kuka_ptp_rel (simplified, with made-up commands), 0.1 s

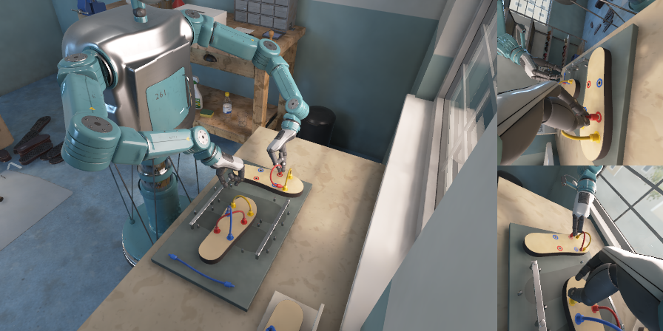R joints 100 43 -121 121 38 -41 64, 442 -111 107, 0 0 -100, 77 64 0, 10, tips 15 29 124, 16 64 126, 6 44 74. L joints 77 32 -92 74 123 -44 -111, 543 70 74, 40 -28 -87, 49 87 -5, 0, tips 15 -41 125, 21 -49 125, 6 -44 64. Torso joints 295. Base. Camera 806 -745 817, -33 68 -65, 89 46 3

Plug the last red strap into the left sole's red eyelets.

R: PTP_REL {A1 0.00, A2 -0.03, A3 0.02, A4 0.02, A5 -0.01, A6 -0.05, A7 0.03}
R: GRIP(9.8)
L: PTP_REL {A1 0.12, A2 -0.71, A3 -0.27, A4 -1.07, A5 0.05, A6 -0.82, A7 0.36}
L: SET_thumb({thumb_x 0.8, thumb_y -1.1, thumb_z -0.6})
